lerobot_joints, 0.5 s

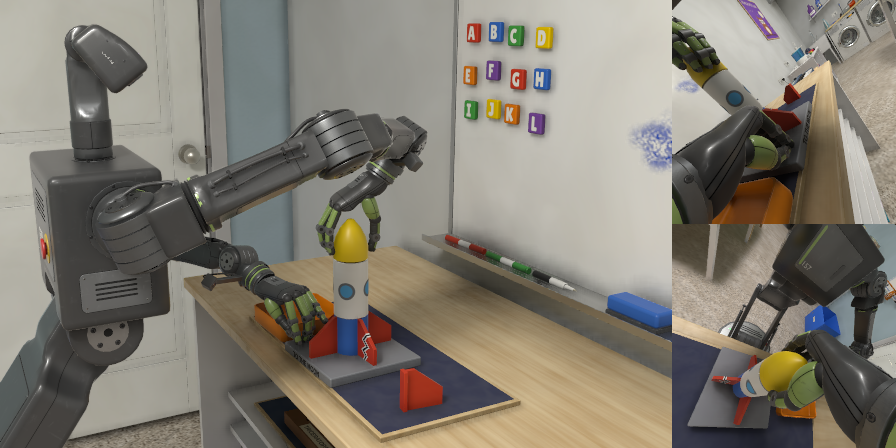R joints 112 10 -118 60 -28 104 56, 459 -67 234, -1 0 -100, -98 22 1, 61, tips 15 11 124, 20 87 125, 3 87 126, -13 81 122, -28 79 109. L joints 36 48 -66 119 64 -23 -15, 376 4 41, 19 -47 -86, -29 81 -51, 0, tips 14 -47 122, 22 -52 126, 4 -50 126, -12 -47 122, -28 -90 109. Torso joints 425. Base. Camera -184 -1321 643, 42 87 -25, 90 -44 -1
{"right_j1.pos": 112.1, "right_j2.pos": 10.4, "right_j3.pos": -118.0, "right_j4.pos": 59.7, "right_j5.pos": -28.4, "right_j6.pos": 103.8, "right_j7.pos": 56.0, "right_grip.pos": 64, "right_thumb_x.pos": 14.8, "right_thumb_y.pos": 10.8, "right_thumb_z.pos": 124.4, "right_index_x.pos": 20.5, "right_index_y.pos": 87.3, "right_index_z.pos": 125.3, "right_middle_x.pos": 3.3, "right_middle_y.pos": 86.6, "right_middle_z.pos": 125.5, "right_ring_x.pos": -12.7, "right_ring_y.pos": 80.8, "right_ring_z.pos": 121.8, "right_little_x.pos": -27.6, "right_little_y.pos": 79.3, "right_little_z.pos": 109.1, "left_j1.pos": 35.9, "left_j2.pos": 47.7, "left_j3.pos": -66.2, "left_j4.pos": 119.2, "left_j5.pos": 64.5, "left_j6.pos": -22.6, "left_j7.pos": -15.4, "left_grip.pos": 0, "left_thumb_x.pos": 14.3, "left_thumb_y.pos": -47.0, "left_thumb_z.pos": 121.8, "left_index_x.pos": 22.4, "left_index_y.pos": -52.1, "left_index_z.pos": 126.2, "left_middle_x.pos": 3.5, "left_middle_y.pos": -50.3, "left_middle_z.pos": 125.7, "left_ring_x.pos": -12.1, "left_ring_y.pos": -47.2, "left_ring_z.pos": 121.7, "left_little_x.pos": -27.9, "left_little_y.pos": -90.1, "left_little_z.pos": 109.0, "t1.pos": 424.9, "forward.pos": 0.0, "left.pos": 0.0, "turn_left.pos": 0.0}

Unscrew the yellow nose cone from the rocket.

{"right_j1.pos": 116.0, "right_j2.pos": -1.1, "right_j3.pos": -120.5, "right_j4.pos": 63.5, "right_j5.pos": -50.7, "right_j6.pos": 114.5, "right_j7.pos": 1.8, "right_grip.pos": 46, "right_thumb_x.pos": 15.7, "right_thumb_y.pos": 25.9, "right_thumb_z.pos": 123.2, "right_index_x.pos": 20.5, "right_index_y.pos": 77.3, "right_index_z.pos": 125.3, "right_middle_x.pos": 3.6, "right_middle_y.pos": 79.5, "right_middle_z.pos": 125.2, "right_ring_x.pos": -12.7, "right_ring_y.pos": 78.3, "right_ring_z.pos": 121.8, "right_little_x.pos": -27.6, "right_little_y.pos": 81.4, "right_little_z.pos": 109.0, "left_j1.pos": 35.8, "left_j2.pos": 47.5, "left_j3.pos": -66.9, "left_j4.pos": 118.2, "left_j5.pos": 64.6, "left_j6.pos": -22.7, "left_j7.pos": -16.0, "left_grip.pos": 0, "left_thumb_x.pos": 15.8, "left_thumb_y.pos": -46.8, "left_thumb_z.pos": 122.4, "left_index_x.pos": 20.4, "left_index_y.pos": -43.2, "left_index_z.pos": 123.2, "left_middle_x.pos": 3.9, "left_middle_y.pos": -47.5, "left_middle_z.pos": 124.8, "left_ring_x.pos": -12.1, "left_ring_y.pos": -47.1, "left_ring_z.pos": 121.7, "left_little_x.pos": -27.7, "left_little_y.pos": -90.2, "left_little_z.pos": 109.0, "t1.pos": 425.8, "forward.pos": 0.0, "left.pos": -0.1, "turn_left.pos": 0.0}
